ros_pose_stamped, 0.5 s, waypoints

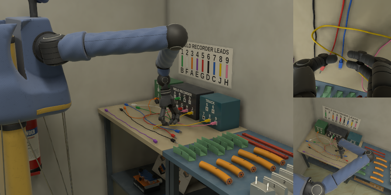R 693 -314 33, 3 -20 -98, 97 26 -2, 24, tips 0 -24 158, 15 23 160, -15 23 160. Base. Camera -502 -1916 739, 52 81 -26, 84 -55 -2
pose: {position: {x: 0.6932, y: -0.3140, z: 0.0332}, orientation: {x: 0.606, y: 0.789, z: -0.070, w: 0.074}}
gripper: {position: 0.0237}
thumb: {thumb_x: 0.0000, thumb_y: -0.0237, thumb_z: 0.1583}
index: {index_x: 0.0152, index_y: 0.0226, index_z: 0.1600}
middle: {middle_x: -0.0152, middle_y: 0.0225, middle_z: 0.1598}
base: {forward: 0.0000, left: 0.0000, turn_left: 0.000}

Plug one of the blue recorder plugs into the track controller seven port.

pose: {position: {x: 0.6974, y: -0.3366, z: 0.0093}, orientation: {x: 0.597, y: 0.796, z: -0.067, w: 0.074}}
gripper: {position: 0.0239}
thumb: {thumb_x: 0.0000, thumb_y: -0.0245, thumb_z: 0.1585}
index: {index_x: 0.0152, index_y: 0.0232, index_z: 0.1602}
middle: {middle_x: -0.0152, middle_y: 0.0228, middle_z: 0.1600}
base: {forward: 0.0000, left: 0.0000, turn_left: -0.001}
